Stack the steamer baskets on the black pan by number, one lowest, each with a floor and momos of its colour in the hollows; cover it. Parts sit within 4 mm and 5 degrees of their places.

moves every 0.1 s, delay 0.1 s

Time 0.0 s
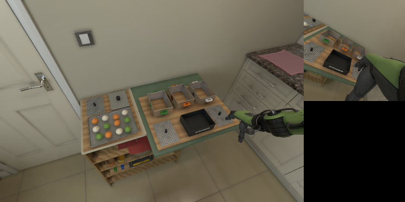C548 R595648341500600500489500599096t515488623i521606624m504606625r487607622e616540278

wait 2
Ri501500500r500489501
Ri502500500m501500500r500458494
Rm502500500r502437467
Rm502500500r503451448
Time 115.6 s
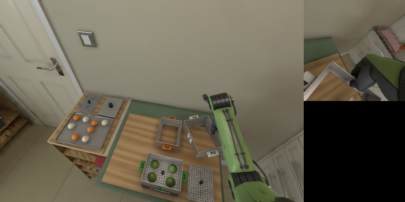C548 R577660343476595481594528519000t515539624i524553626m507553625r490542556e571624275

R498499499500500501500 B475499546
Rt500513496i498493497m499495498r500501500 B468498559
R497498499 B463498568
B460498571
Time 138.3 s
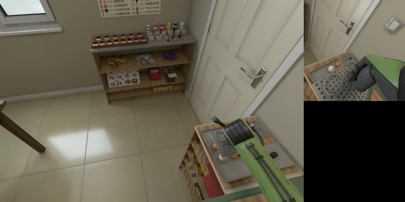C548 R590649328505600503585494552006t515535625i524557626m507556626r490542557e594619246

R500499498 B535504547
B529503540
B522503529
B515503517
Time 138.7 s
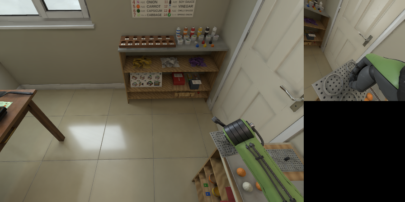C548 R591649328505600503585494552006t515535625i524557626m507556626r490542557e594619247

B508502508
R501499497 B505502498
B509502486
B519502471
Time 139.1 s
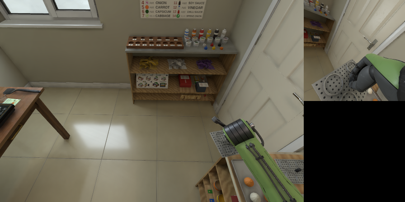C547 R591649329505600504585493552006t515535625i524557626m507556626r490542557e595619247

B531501452
R499502504 B540499432
R501502502 B547498419
B551497414
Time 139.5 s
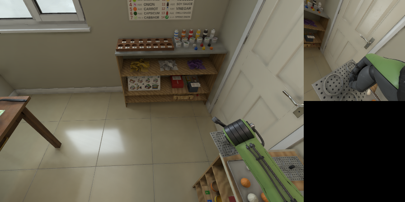C548 R591649328506600504585493552006t515535625i524557626m507556626r490542557e596619245

B553496412
B552496412
B549496419
B544496428
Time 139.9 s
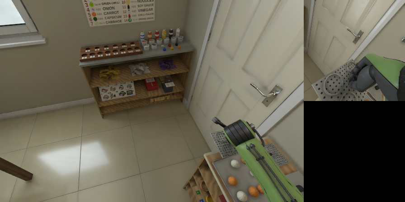C548 R591650328506600504585493552006t515535625i524557626m507556626r490542557e595619245

B537496440
B527497455
R500498498 B516498473
R499498498 B506498488
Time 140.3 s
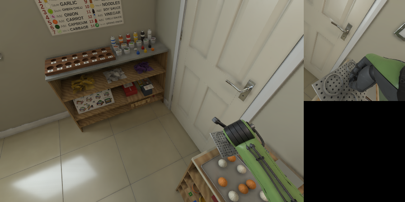C548 R591650328506600503585493552006t515535625i524557626m507556626r490542557e595619245

R498498499 B501498490
R499498499 B500498480
B500498465
R501500500 B500498452
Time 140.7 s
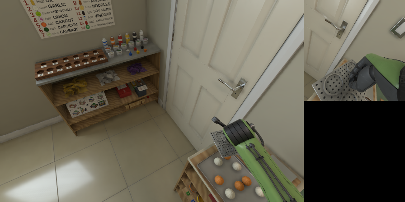C548 R591649328506600504585493552006t515535625i524557626m507556626r490542557e595619245

R501500499 B500498441
B501498432
B501498426
B501498423
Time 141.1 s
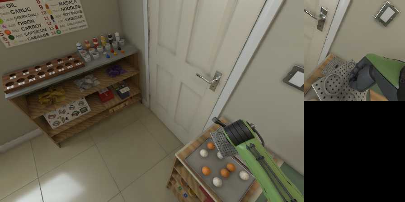C548 R591649328506600504585493552006t515535625i524557626m507556626r490542557e596619243

R500500500 B500498422
B500498424
B500498428
B500498436
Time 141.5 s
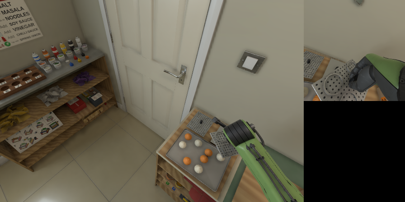C548 R591650328506600504585493552006t515535625i524557626m507556626r490542557e595619243

B500498445
B500498456
R499499501 B500498469
B500498483
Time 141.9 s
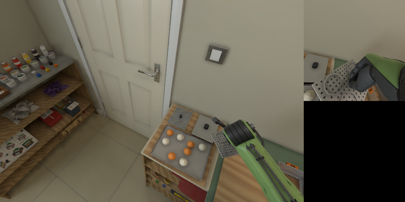C548 R591650328506600504585493552006t515535625i524557626m507556626r490542557e595619245

hold
R499499501
hold
hold
